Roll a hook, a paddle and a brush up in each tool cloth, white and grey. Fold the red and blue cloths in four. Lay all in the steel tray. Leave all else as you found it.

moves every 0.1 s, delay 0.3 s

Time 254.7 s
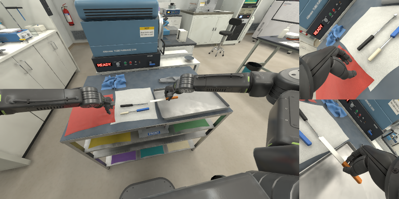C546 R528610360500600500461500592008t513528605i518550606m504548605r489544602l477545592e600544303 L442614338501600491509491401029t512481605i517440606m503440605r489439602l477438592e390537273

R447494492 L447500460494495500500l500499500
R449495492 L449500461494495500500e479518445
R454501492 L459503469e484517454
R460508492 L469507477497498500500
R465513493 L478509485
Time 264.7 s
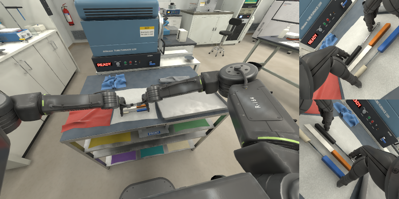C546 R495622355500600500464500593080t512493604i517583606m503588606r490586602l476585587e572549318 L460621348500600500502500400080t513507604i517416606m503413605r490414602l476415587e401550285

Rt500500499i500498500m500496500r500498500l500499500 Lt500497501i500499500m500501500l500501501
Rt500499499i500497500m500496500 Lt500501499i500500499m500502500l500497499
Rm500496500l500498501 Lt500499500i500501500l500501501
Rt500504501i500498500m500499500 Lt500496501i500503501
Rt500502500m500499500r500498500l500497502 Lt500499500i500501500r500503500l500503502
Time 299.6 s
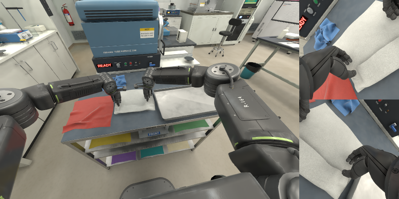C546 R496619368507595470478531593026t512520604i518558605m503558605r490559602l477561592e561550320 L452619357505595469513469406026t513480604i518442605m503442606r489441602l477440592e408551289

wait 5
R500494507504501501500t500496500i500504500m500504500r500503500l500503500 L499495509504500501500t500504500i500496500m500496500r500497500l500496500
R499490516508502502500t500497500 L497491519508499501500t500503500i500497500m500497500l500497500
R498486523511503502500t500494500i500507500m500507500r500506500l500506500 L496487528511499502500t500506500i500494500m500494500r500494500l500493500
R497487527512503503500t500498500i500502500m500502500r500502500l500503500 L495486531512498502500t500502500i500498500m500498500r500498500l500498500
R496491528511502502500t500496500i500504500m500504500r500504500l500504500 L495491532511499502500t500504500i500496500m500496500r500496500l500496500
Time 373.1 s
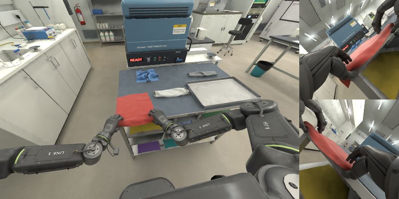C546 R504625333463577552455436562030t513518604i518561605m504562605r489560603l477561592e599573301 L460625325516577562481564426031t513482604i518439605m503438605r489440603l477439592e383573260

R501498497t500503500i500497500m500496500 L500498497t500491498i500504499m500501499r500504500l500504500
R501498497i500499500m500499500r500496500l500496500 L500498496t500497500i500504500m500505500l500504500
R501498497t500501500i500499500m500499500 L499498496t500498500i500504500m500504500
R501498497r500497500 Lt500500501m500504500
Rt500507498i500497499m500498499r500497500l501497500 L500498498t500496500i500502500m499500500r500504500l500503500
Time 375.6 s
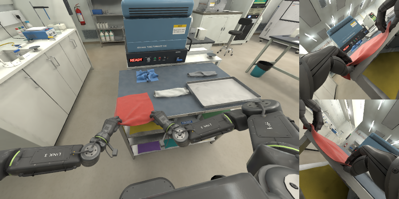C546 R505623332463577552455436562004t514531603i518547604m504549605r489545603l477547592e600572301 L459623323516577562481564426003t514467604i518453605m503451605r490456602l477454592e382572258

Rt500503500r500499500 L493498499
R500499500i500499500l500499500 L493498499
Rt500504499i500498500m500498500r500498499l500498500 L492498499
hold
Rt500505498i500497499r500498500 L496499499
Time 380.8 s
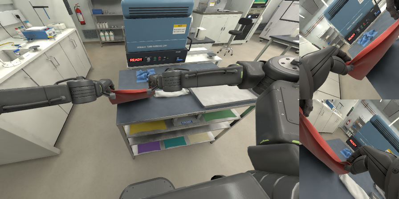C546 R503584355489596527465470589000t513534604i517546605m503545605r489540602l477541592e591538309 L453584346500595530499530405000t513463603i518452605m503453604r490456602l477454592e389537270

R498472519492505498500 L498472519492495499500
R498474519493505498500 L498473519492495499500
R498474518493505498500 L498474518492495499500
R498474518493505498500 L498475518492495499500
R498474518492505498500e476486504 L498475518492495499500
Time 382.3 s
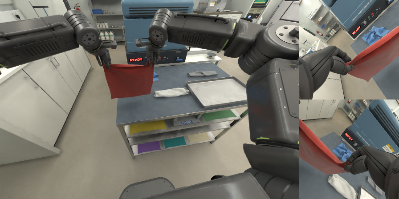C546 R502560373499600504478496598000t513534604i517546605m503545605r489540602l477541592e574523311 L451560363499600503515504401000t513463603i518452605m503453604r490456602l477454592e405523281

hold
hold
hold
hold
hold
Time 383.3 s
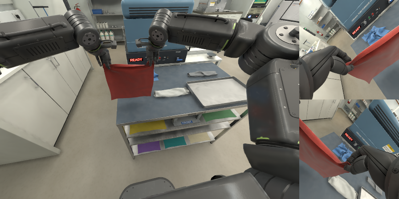C546 R502560373499600504478496598000t513534604i517546605m503545605r489540602l477541592e574523311 L451560363499600503515504401000t513463603i518452605m503453604r490456602l477454592e405523281

hold
hold
hold
hold
hold
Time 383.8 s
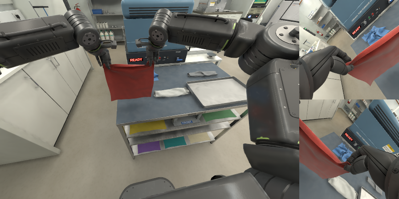C546 R502560373499600504478496598000t513534604i517546605m503545605r489540602l477541592e574523311 L451560363499600503515504401000t513463603i518452605m503453604r490456602l477454592e405523281

hold
hold
hold
hold
hold
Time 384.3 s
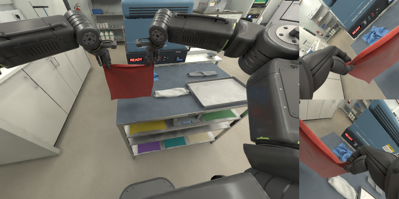C546 R502560373499600504478496598000t513534604i517546605m503545605r489540602l477541592e574523311 L451560363499600503515504401000t513463603i518452605m503453604r490456602l477454592e405523281

hold
hold
hold
hold
hold
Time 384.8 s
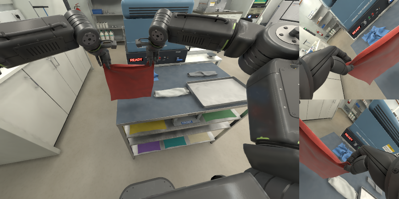C546 R502560373499600504478496598000t513534604i517546605m503545605r489540602l477541592e574523311 L451560363499600503515504401000t513463603i518452605m503453604r490456602l477454592e405523281

hold
R501500493500499500500 L500501493501501500500
R501500488501499500500 L501502488
R501499483502498500500 L501503483502502500500
R501499481502498501500 L501502481502502500500
R501499480502498501500 L501503480502503500500
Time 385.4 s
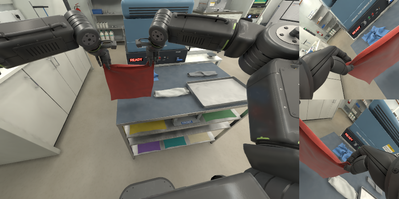C546 R502560372499600504478496597000t513534604i517546605m503545605r489540602l477541592e574523311 L451560362499600504515504401000t513463603i518452605m503453604r490456602l477454592e405523280

R501499480502498501500 L501503480502503500500e489499490
R501499481502498500500 L501503481
R501499481502497500500 L501503481502502500500
R501499481 L502503481502502500500
R502500481502498501500 L502503481502502500500
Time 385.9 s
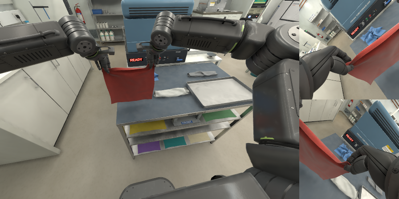C546 R502560365498600507476493597000t513534604i517546605m503545605r489540602l477541592e578523310 L451562356499600507512507401000t513463603i518452605m503453604r490456602l477454592e400524277

R502500481502498501500e508495493 L502503481502502500500
R502500481502498501500e508492492 L501503481502502500500
R502500482501498500500e505490492 L502503482502503500500
R502500484501498500500e506491492 L501503484
R502501485501497500500e506494494 L502503486501502500500
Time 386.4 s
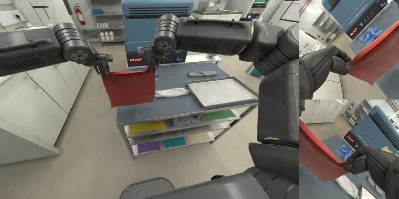C546 R502560359497600509473491596000t513534604i517546605m503545605r489540602l477541592e582522308 L452563350499600509509509401000t513463603i518452605m503453604r490456602l477454592e396524273

R502501486 L502503487501502500500
R502501487501497501500 L503503487501502501500
R503501487 L503503486501503501500
R503501487501498500500 L503503486
R503501486501498500500 L502502487501502500500
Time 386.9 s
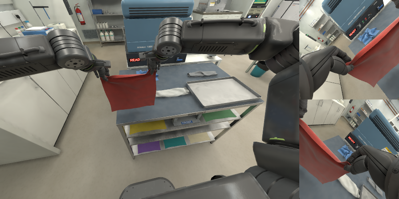C546 R503561354497599511470489595000t513534604i517546605m503545605r489540602l477541592e585519305 L452564344500599511507511401000t513463603i518452605m503453604r490456602l477454592e393524270

R502501487501498500500 L502503487501502500500
R503501487501498500500 L502503487501502500500
R503501487501498500500 L502503487501502500500
R503501487501498500500 L502503487501502500500
R502501489 L502503489
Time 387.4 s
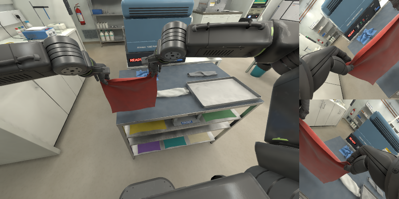C546 R504561349496599512467487594000t513534604i517546605m503545605r489540602l477541592e588519304 L453566339499599513503513401000t513463603i518452605m503453604r490456602l477454592e391525268

R501502491 L502504491
R501503494500499500500 L501504494
R501504495 L501504495
R501504496 L501504495e500499499
R501504496 L501503496
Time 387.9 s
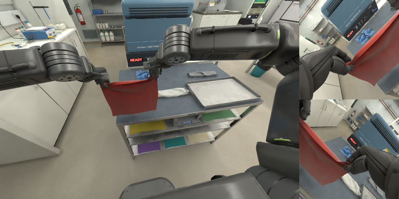C546 R505562345496599513466486593000t513534604i517546605m503545605r489540602l477541592e590520303 L454567336499599514501514401000t513463603i518452605m503453604r490456602l477454592e389526266

R501504498 L500504498
R500505500 L500504501
R499505502 L499505503
R499506503 L499506504
R499505504 L499506504
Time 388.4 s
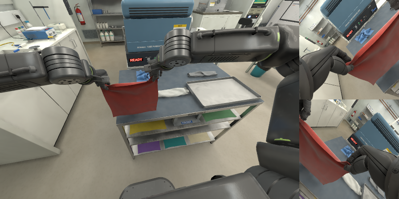C546 R505564344495599513465486593000t513534604i517546605m503545605r489540602l477541592e590521303 L454569334500599514501514401000t513463603i518452605m503453604r490456602l477454592e389526266

R499505505 L499506504
R499505507 L499505506
R499506509500501500500 L498505508
R499506511 L498505511
R498506511e494501504 L498505512500499500500
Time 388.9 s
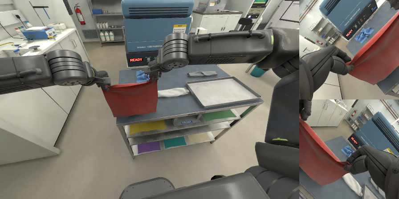C546 R504566346495599513465486593000t513534604i517546605m503545605r489540602l477541592e590522304 L454571336499599514501514401000t513463603i518452605m503453604r490456602l477454592e389527267

R498505511500501501500 L498505512
R498505512 L498506512
R497509514501502500500 L497510514501498500500
R497513516501502500500 L497514516
R496518518 L496517518501498500500
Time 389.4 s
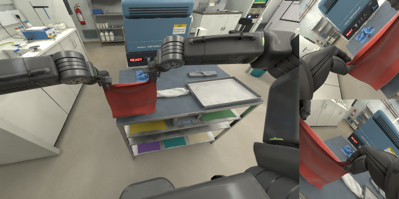C546 R504568350495599512466487593000t513534604i517546605m503545605r489540602l477541592e588523305 L453573341499599514502514401000t513463603i518452605m503453604r490456602l477454592e390528269

R497519519500502500500 L496519518500498500500e507507511
R497520519500502500500 L496519519500498500500
R497520519500502500500 L497520518500498500500
R496519519501502500500 L497520519500498500500
R496520519501502500500 L496520519501498500500
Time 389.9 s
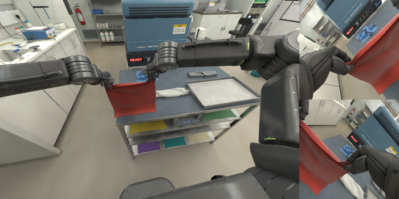C546 R502574357496599513468487594000t513534604i517546605m503545605r489540602l477541592e585525308 L452579347499599514504514401000t513463603i518452605m503453604r490456602l477454592e392531272

R496520519501502500500 L496520519501498500500
R497520519500502500500 L496520519501498500500
R497520519500502500500 L496520519500498500500
R497519519500503500500 L496519519500498500500
R497520519 L496520519500498500500
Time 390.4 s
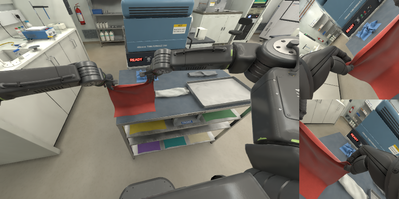C546 R501581364496599513470486595000t513534604i517546605m503545605r489540602l477541592e581529311 L450587355499599514507514401000t513463603i518452605m503453604r490456602l477454592e394534276

R496519519501502500500 L496519519501498500500
R496520518501502500500 L497520519501498500500e512510513
R497518518 L497518518501498500500
R498513513 L498514513500498500500
R499508507500501500500
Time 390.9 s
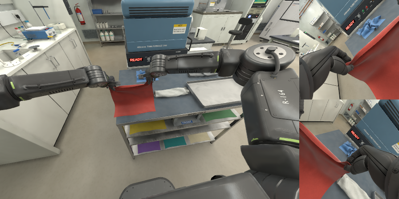C546 R500588371497599513473487595000t513534604i517546605m503545605r489540602l477541592e577534314 L449594362499599513509513401000t513463603i518452605m503453604r490456602l477454592e397539280

hold
hold
R500499499
hold
R500499498 L500500498501500500500
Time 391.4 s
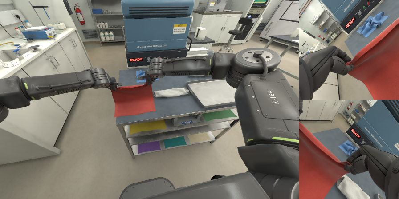C546 R499594376497599513475486596000t513534604i517546605m503545605r489540602l477541592e574537316 L448599367498599513511514402000t513463603i518452605m503453604r490456602l477454592e400541283

R502502493502500501500 L501502494502501500500
R503505487503499501500 L502504489503501500500
R505508482504498501500 L502506485504502501500
R505509480504498501500 L503507483504502501500
R505510479504498501500 L503508482504502501500
R505511479504498502500 L503509482504502500500
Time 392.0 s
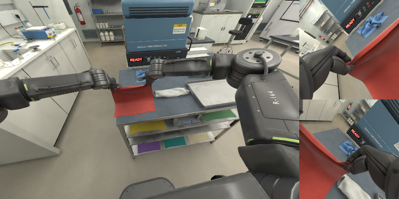C546 R499594375496599514475485596000t513534604i517546605m503545605r489540602l477541592e575537316 L448599366498599515511515402000t513463603i518452605m503453604r490456602l477454592e400542283

R505513478505497502500e511508497 L503510482505503500500
R505515478505497502500 L503512481506503500500
R505517477506497502500 L503514481506503500500
R505519478506497502500 L503515481506503500500
R505519478506497502500 L504515481506503500500
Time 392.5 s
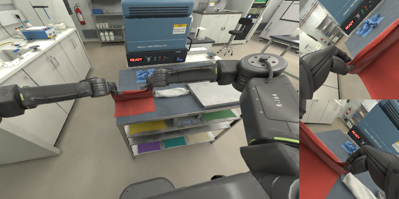C546 R501598368494598520472479594000t513534604i517546605m503545605r489540602l477541592e580540315 L449603360498598521508521402000t513463603i518452605m503453604r490456602l477454592e396544280

R505520478506496502500 L504515481507504500500e494512494
R504519479506496502500 L503515482507504500500e493513493
R504520480506496502500 L503515483507504500500
R504519482506497502500 L503515483506503500500
R504520482506497503500 L503515484506503500500
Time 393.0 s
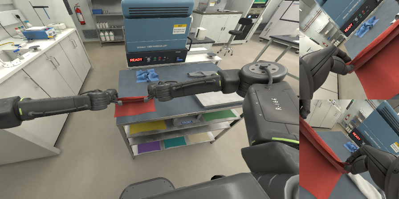C546 R502605360491596527469471591000t513534604i517546605m503545605r489540602l477541592e585546313 L451608353499596529504529404000t513463603i518452605m503453604r490456602l477454592e392550277

R503520483506497503500e505517497 L502515484506503500500
R504519483506497503500 L502515485507503500500
R503517486506497502500 L502514487506503500500
R502516489505497502500 L501513489506503500500
R502515492505498502500 L501512492505502500500
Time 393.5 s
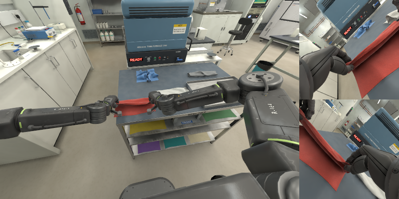C546 R504613353486593534466463586000t513534604i517546605m503545605r489540602l477541592e588553312 L452614348500593537500537407000t513463603i518452605m503453604r490456602l477454592e390555274

R501513493504498502500 L501511493505502500500
R501509495 L501508495
hold
hold
hold
